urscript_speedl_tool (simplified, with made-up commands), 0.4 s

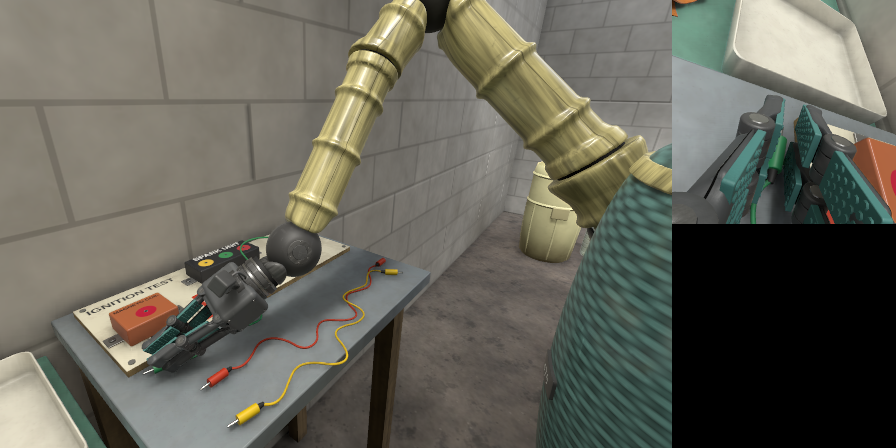R -234 346 380, -75 51 -43, -62 -30 73, 12. Camera 1221, 1 36 93, 100 -2 0

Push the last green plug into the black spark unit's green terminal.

speedl(in_tool([0.004, 0.001, -0.003, 0.29, -0.01, 0.48]), a=5)
rq_move(233)
